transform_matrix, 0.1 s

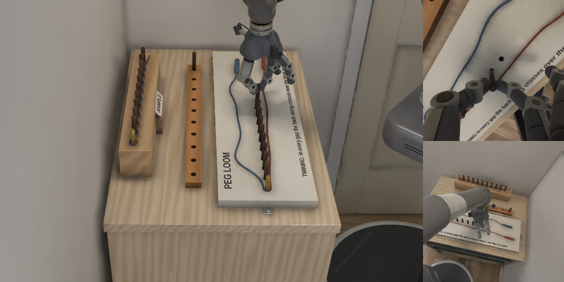R 514 214 904, -1 -5 -100, -22 -97 5, 6, tips 0 -17 175, 30 95 176, 0 12 178, -30 95 176. Base. Camera -327 1425 1862, 50 -60 -62, -76 -65 2
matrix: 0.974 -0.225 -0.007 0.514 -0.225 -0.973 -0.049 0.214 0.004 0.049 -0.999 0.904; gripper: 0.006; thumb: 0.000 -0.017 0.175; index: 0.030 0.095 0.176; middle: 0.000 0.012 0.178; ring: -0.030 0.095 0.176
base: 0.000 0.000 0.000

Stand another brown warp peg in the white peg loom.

matrix: 0.974 -0.225 -0.006 0.514 -0.225 -0.973 -0.045 0.214 0.004 0.046 -0.999 0.899; gripper: 0.000; thumb: 0.000 -0.002 0.170; middle: 0.000 -0.011 0.167; ring: -0.030 0.094 0.176
